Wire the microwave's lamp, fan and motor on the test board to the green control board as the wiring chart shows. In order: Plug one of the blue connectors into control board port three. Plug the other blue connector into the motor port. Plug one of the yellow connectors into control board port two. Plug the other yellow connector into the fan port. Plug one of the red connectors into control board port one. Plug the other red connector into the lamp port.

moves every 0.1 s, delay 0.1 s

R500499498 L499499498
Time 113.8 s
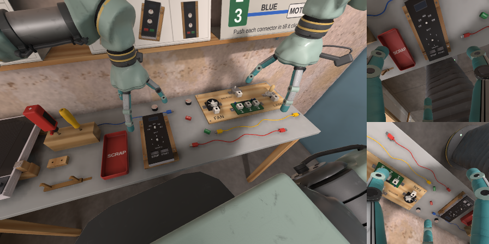C551 R571566335500600500408500460142t500418647i571541647m429541647e622508285 L467578328500600500592500540142t500582647i571459647m429459647e410521286 E476550

R500501498 L499502498
R500508498e499509502 L499508498e502510501
R499518498e499518503 L500518498e502520501
R499527498e499527503 L500528498e501529502
R499531499e499531503 L500531499e501532502
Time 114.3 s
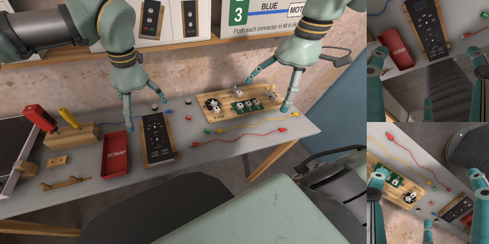C551 R571566335500600500408500460142t500418647i571541647m429541647e622508285 L467578328500600500592500540142t500582647i571459647m429459647e410521286 E476550

R500531499e499531503 L500531499e501532501
R500528498e499529502 L499528499e502530501
R500520498e498524500 L499520498e502525500
Le502515500
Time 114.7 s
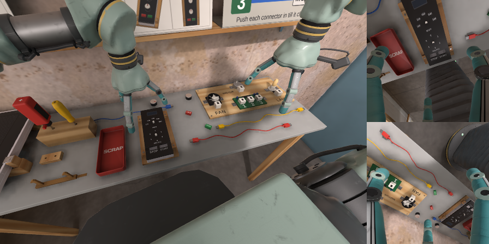C551 R571568335500600500408500460142t500418647i571541647m429541647e622509286 L467579328500600500592500540142t500582647i571459647m429459647e410522286 E476550

hold
hold
hold
hold
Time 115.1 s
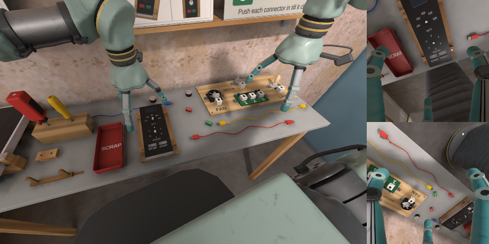C551 R571566335500600500408500460142t500418647i571541647m429541647e622507285 L467577327500600500592500540142t500582647i571459647m429459647e410521286 E476550

E499499
L500500499 E490486
E471459
E449428
E435408
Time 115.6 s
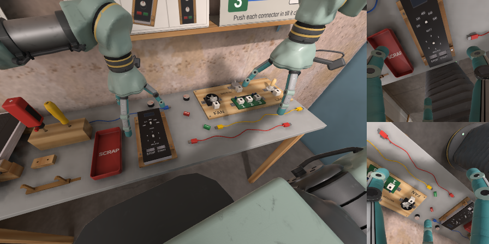C550 R569567335500600500409500458142t500418647i571541647m429541647e621508287 L465578327500600500591500541142t500582647i571459647m429459647e409522284 E475549

E435409
L500499498 E452433
hold
hold
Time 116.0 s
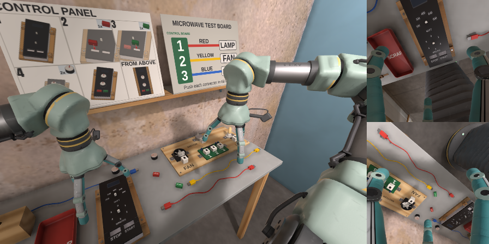C528 R537577346500600500424500436142t500418647i571541647m429541647e600518313 L440589310500600500577500564142t500582647i571459647m429459647e397532254 E459527

hold
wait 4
R500499498
R501500498500501500500
R503503498499502501500
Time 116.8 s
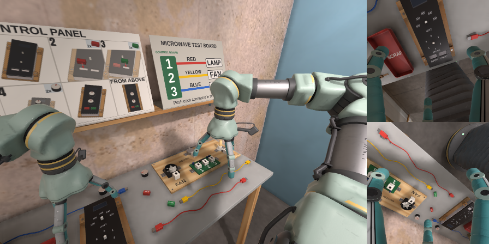C525 R532578347500600500426500433142t500418647i571541647m429541647e596520317 L436590307500600500574500567142t500582647i571459647m429459647e396533249 E457523

R505506497498504502500
R507510497497506503500
R508514496497507504500
R508518495495509505500e514532504
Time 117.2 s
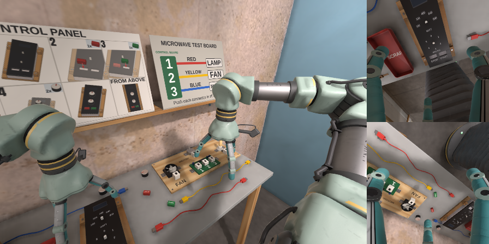C525 R533580347499600498425498434142t500418647i571541647m429541647e598523317 L436590307500600500574500567142t500582647i571459647m429459647e396533249 E457523

R506522494494509505500e514538506
R503526492493510505500e511543509
R498529490492509505500e509547511
R493532489491508505500e504550514
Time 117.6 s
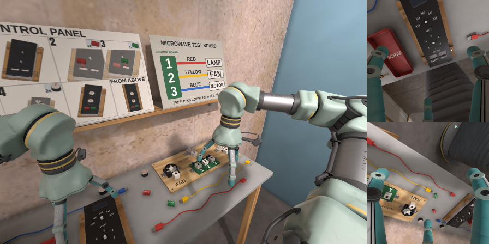C525 R535587346492599493418489443142t500418647i571541647m429541647e603533318 L436590307500600500574500567142t500582647i571459647m429459647e396533249 E457523

R486533487490507505500e499553517
R479534485490505505500e494556520
R471532483491504504500e485557524
R464530481491501503500e476556528
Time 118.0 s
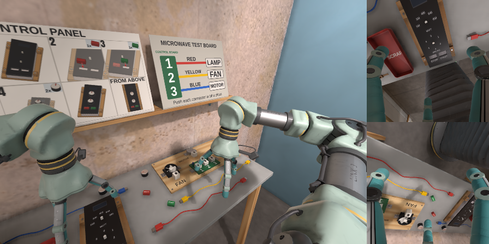C525 R533596343486598485415480451142t500418647i571541647m429541647e604549322 L436590307500600500574500567142t500582647i571459647m429459647e396533249 E457523

R457527479492499502500e467552531 Le502499502
R453523477493497501500e460546532
R449518476495495499500e452538534
R447512475498494498500e443528535
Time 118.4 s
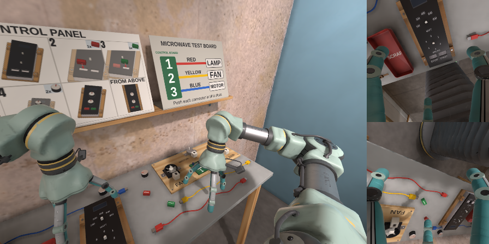C525 R520607336482595474415472455142t500418647i571541647m429541647e596565331 L436590307500600500574500567142t500582647i571459647m429459647e396533249 E457523

R447506475501492496500e440519534
R449502476503492495500e435508532
R452498476506491494500e434501529
R456495478508491493500e435491526
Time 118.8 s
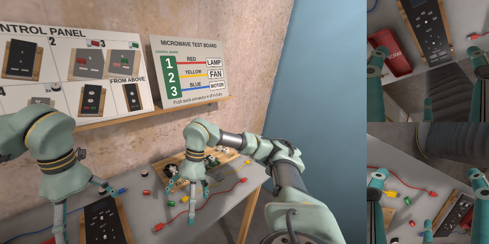C525 R504610329488595472418474449142t500418647i571541647m429541647e578573342 L436590307500600500574500567142t500582647i571459647m429459647e396533249 E457523

R461493479510491493500e435484521
R466491482512492493500e439478517
R471490484514493493500e444472513
R475489487514495493500e447471509
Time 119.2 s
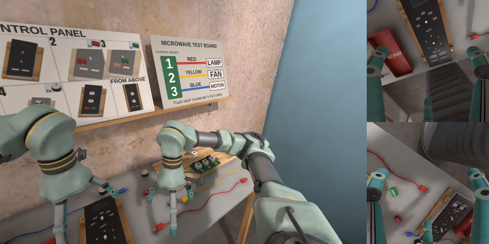C525 R492610324496598478421484441142t500418647i571541647m429541647e558569349 L436590307500600500574500567142t500582647i571459647m429459647e396533249 E457523

R479488489515496494500e452469505
R483488492514496495500e459469502
R487490494513497495500e465472500
R489490496511498496500e472475499
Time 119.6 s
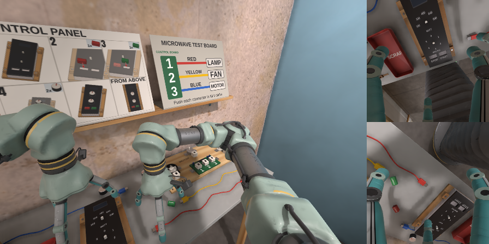C525 R484606321505600496425501434142t500418647i571541647m429541647e543560352 L437590307500600500574500567142t500582647i571459647m429459647e396533249 E457523

R492492497510498497500
R494493497508499498500
R497495497505499498500
hold
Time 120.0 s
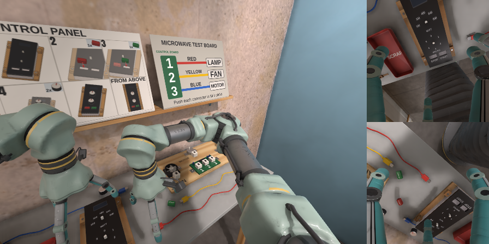C525 R481604320509599507426512433142t500418647i571541647m429541647e535552352 L437590307500600500574500567142t500582647i571459647m429459647e397533249 E457523

hold
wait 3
R500498498
R500497497
hold
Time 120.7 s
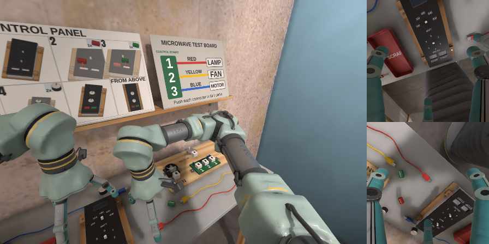C525 R481603320511599509427514433142t500418647i571541647m429541647e533551351 L437590307500600500574500567142t500582647i571459647m429459647e396533249 E457523

hold
hold
R500499498t500502500i498499500m502499500 L499499496500496500500t500497500i498501500m502501500
Rt500511500i491495500m509495500 L498500494500492500500t500489500i490506500m510506500
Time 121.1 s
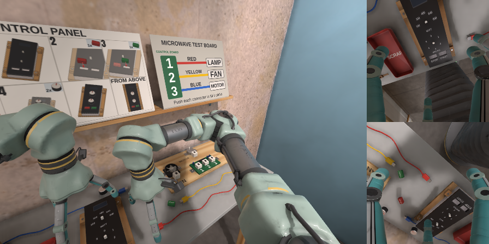C525 R481603320511599509427514433142t500418647i571541647m429541647e533551351 L437590307500600500574500567142t500582647i571459647m429459647e396533249 E457523

R500500498t500512500i490494500m510494500 L495502490500484501500t500488500i490506500m510506500
R500501498t500510500i491495500m509495500 L493504487501477501500t500490500i490505500m509505500
Rt500507499i491495499m509495499 L492505483501471501500t500493500i491505500m509505500
R500501499t500506500i491495500m509495500 L491506482501468501500t500495500i490506500m510506500
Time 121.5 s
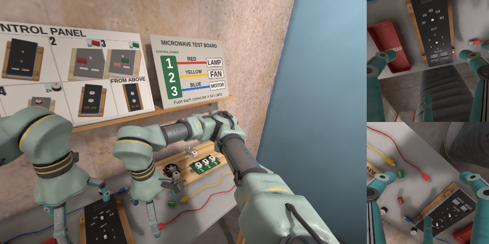C525 R481603320511599509427514433121t500431647i559534647m441534647e533551351 L435591304499600500561501579121t500568647i559466647m440466647e395533248 E457523

R500501499t500505500i491494500m509494500 L491506481500466501500t500495500i491506500m509505500
R500501499t500506500i490494500m510494500 L491506481500465501500t500494500i491506500m509505500
R500502499t500507500i490494500m510494500 L491506481500465502500t500493500i490506500m510506500
Rt500508500i490494500m510494500 L490506480500465502500t500492500i490505500m510506500
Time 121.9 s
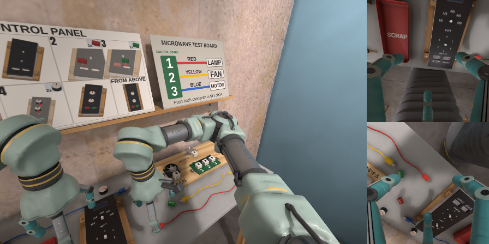C525 R481604320511599509427514433097t500439647i548527647m452527647e533552351 L432593299498600500528501596098t500561647i548473647m452472647e390536244 E457523

R500502498t500508500i490494500m510494500 L490506480500465502500t500492500i490505500m510506500e488513490
R500501498t500508500i490494500m510494500 L490506480500465501500t500491500i490506500m510506500
R500501498t500508500i489494500m511494500 L490506481500465501500t500492500i490506500m510506500
R500501498t500509500i489494500m511494500 L490506481500465501500t500491500i489506500m511506500
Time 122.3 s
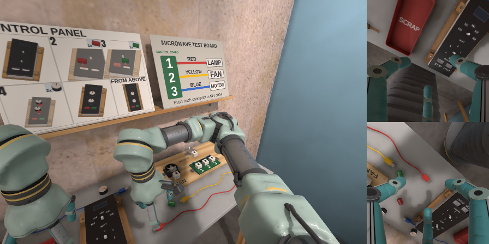C525 R481605320511599509427514433073t500449647i536520647m464520647e533552352 L429595293497600499491501600073t500551647i536479647m464479647e386539240 E457523

R500501498t500512500i495497500m505497500 L490506481500465501500t500488500i495503500m505503500
R500501499t500512500i495497500m505497500 L491506481500465501500t500488500i495503500m505503500
R500501499t500512500 L491506480500465502500t500487500m503502500
R500501499t500503499i493496498m507496498 L490506481500465502500t500496499i492504498m508504498
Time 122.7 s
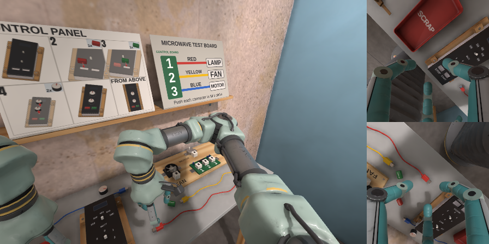C525 R481606320511599509427514433051t500463647i528516647m472516647e533553352 L426598288496600498454500589051t500537647i528484647m472484647e383543237 E457523

R500502499t500512496i482490493m518490493 L490507480500465502500t500488496i482510493m518510493
R500502499501500501500t500503499i497498499m503498499 L489507479500465502500t500497500i501500500m500499500
R500502498t500510498i492495497m508495497 L488507477501465502500i506497502m495497502
R500502498t500498502i510506503m490506503 L488507475501465503500i509495503m491495503
